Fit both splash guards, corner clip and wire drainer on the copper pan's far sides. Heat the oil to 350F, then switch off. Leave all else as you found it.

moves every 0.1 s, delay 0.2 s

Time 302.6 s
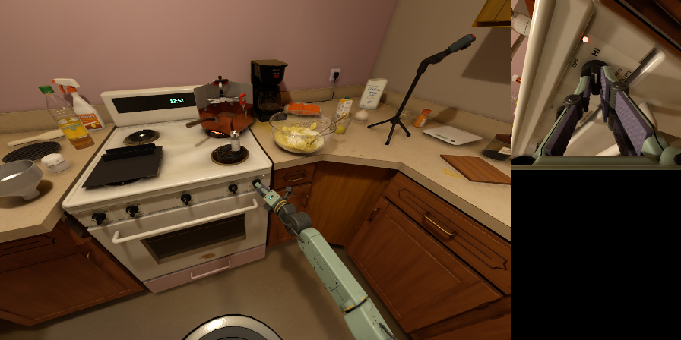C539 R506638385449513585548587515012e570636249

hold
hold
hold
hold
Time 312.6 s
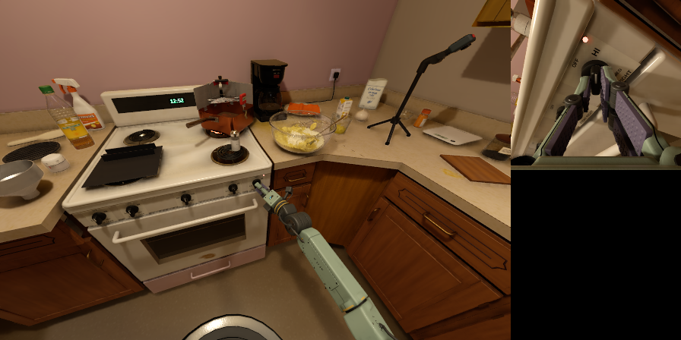C539 R506638385449513585548587515012e570636249

hold
hold
hold
hold
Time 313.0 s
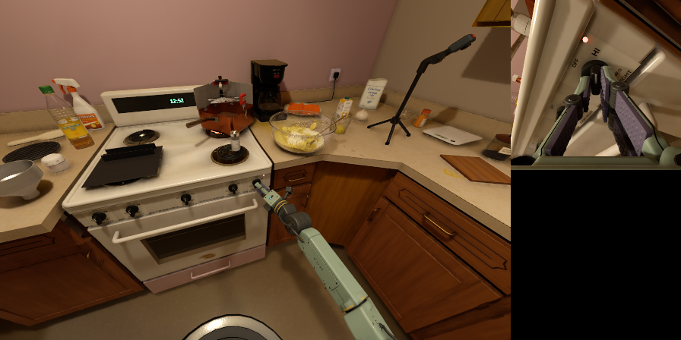C539 R506638385449513585548587515012e570636249

hold
hold
hold
hold
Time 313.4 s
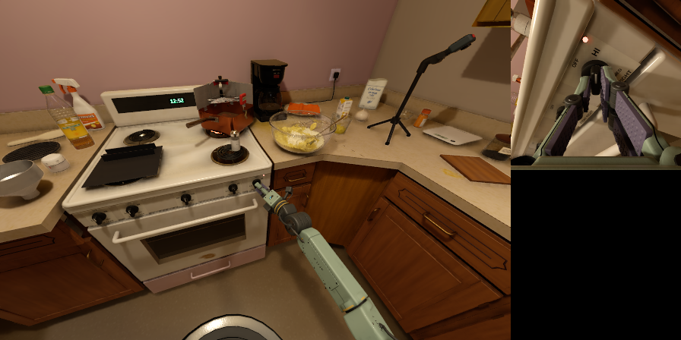C539 R506638385449513585548587515012e570636249

hold
hold
hold
hold
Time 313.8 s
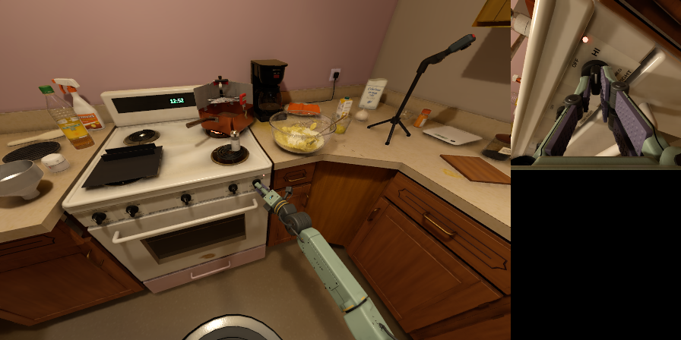C539 R506638385449513585548587515012e570636249

hold
hold
hold
hold
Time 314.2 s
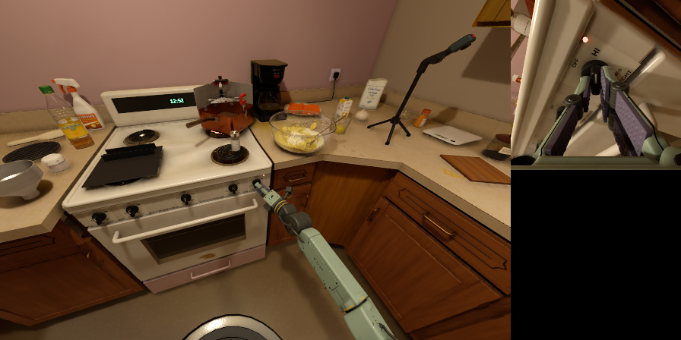C539 R506638385449513585548587515012e570636249

hold
hold
hold
hold
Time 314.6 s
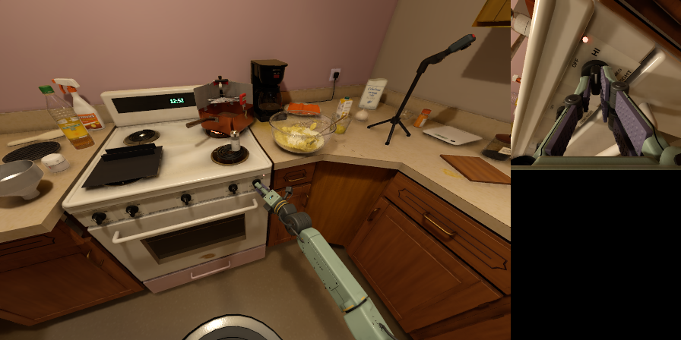C539 R506638385449513585548587515012e570636249

hold
hold
hold
hold
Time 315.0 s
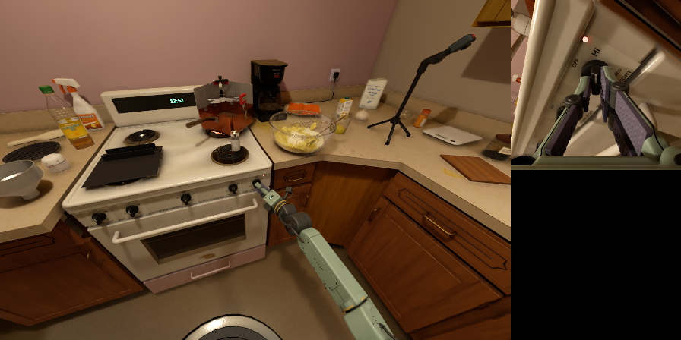C539 R506638385449513585548587515012e570636249

hold
hold
hold
hold
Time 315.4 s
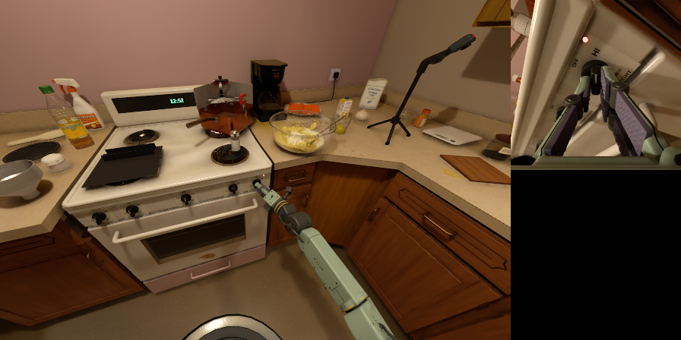C539 R506638385449513585548587515012e570636249

hold
hold
hold
hold
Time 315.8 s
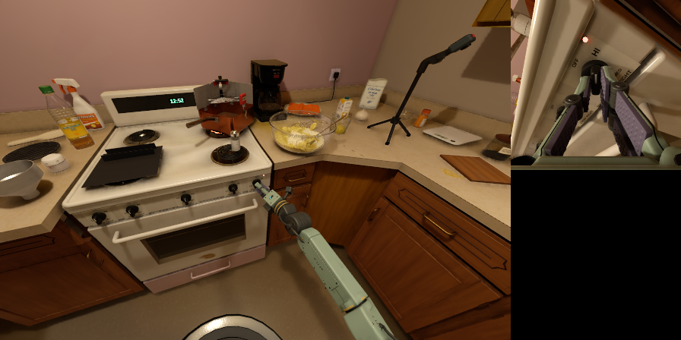C539 R506638385449513585548587515012e570636249

hold
hold
hold
hold
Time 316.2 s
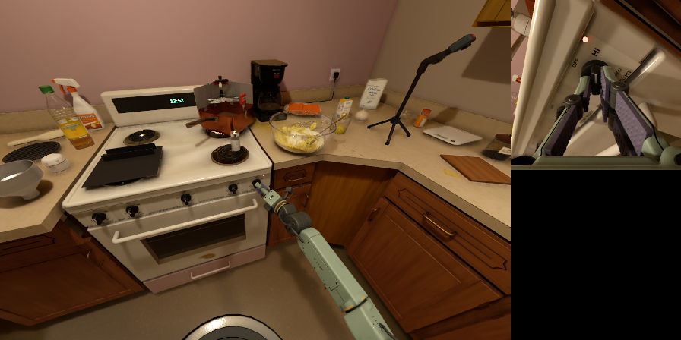C539 R506638385449513585548587515012e570636249

hold
hold
hold
hold
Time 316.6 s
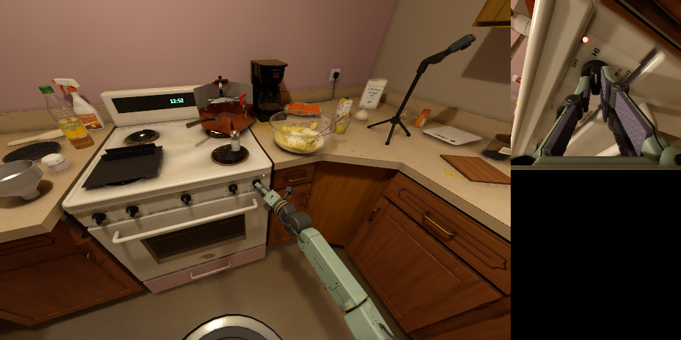C539 R506638385449513585548587515012e570636249

hold
hold
hold
hold
